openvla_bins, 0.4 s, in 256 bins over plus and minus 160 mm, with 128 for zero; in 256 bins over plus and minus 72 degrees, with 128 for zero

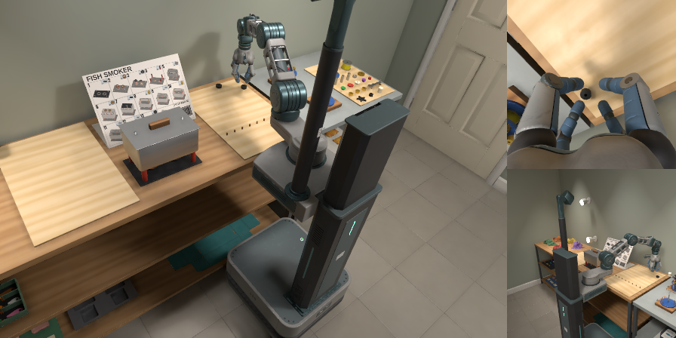R -56 -462 1899, -9 73 68, -76 -49 43, 44, tips 0 -32 158, 31 0 158, 0 31 157, -32 0 158. Base. Camera 1063, 9 -73 -68

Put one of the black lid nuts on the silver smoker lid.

134 132 171 129 119 120 70 128 128 128 128 128 128 128 128 128 128 128 128 128 128 128
